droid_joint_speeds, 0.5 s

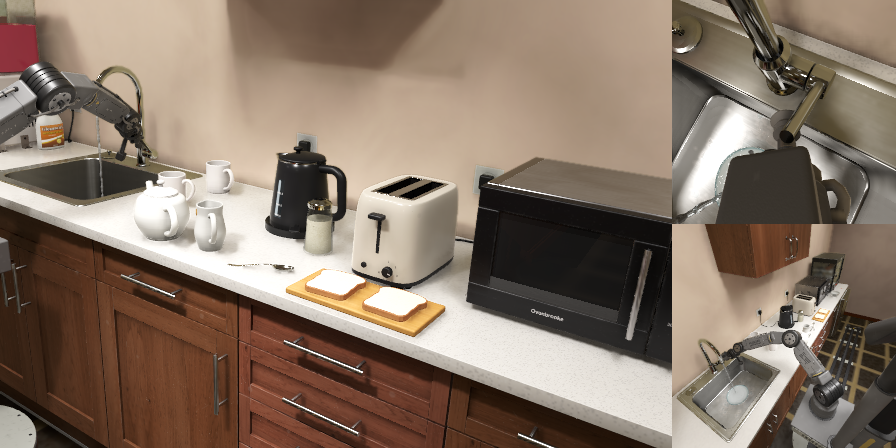R joints 25 53 47 77 -5 17 -41, 758 122 921, 63 49 -60, 61 -79 0, 40. Torso joints 388. Base. Camera -554 -1521 1363, 79 52 -32, 56 -83 5

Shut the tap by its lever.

[-0.21, 0.12, -0.09, -0.49, -0.02, 0.28, 0.05, 0.00, 0.001, 0.000, 0.000, 0.000]
